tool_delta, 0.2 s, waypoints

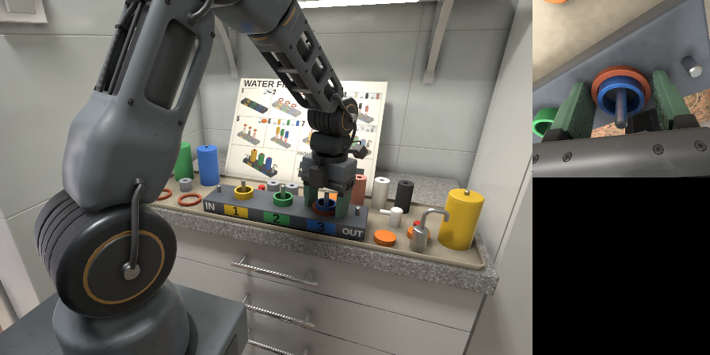R 121 312 566, 0 100 0, 76 0 -65, 62. Camera 364, -1 40 91, 100 2 0

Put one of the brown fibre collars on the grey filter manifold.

R500500501500500500510
